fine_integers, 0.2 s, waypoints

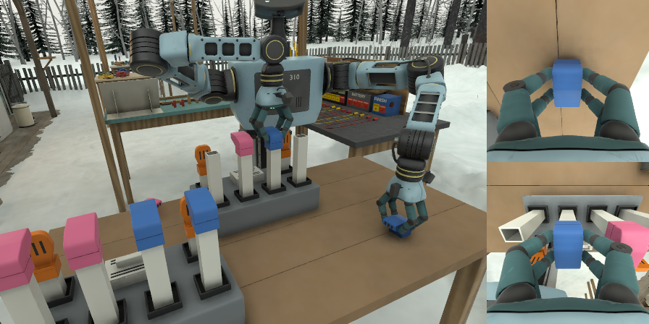R 311 -103 253, -1 -1 -100, 19 -98 0, 34, tips 19 -25 131, 19 26 131, -19 25 131, -19 -25 131. L 521 179 41, -1 0 -100, 98 19 -1, 34, tips 19 24 130, 19 -26 131, -19 -26 131, -19 24 131. Base. Camera 1047 -338 505, -90 18 -40, 22 97 -4
31096,-10286,25347,31219,3019,-140,3428,1869,-2475,13054,1857,2573,13079,-1857,2539,13087,-1857,-2510,13059,52122,17916,4064,-20019,-24151,56,3393,1855,2418,13010,1857,-2594,13076,-1857,-2577,13075,-1857,2447,13090,0,0,0

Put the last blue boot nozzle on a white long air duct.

31094,-10291,25336,31213,3018,-147,3593,1869,-2675,13054,1857,2773,13079,-1857,2739,13087,-1857,-2710,13059,51053,16966,7492,-21029,-23431,62,1929,1854,390,12258,1857,552,11704,-1857,660,11714,-1857,-637,11745,1,0,1
